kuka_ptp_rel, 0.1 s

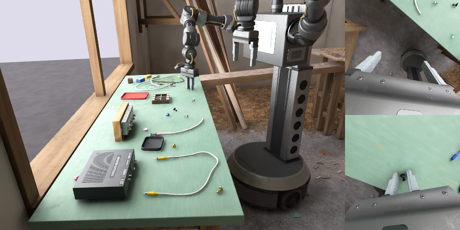R joints 105 15 -123 99 -59 10 -28, 524 -145 815, 0 0 -100, 35 -94 0, 24. L joints 136 40 -122 102 -84 33 143, 498 348 1061, 0 0 -100, 0 -100 0, 110. Torso joints 645. Base. Camera 1158 1264 1294, -31 -87 -39, -93 36 -5

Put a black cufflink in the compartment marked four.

R: PTP_REL {A1 0.05, A2 -0.01, A3 0.03, A4 -0.04, A5 -0.06, A6 0.08, A7 -0.02}
R: GRIP(0.0)
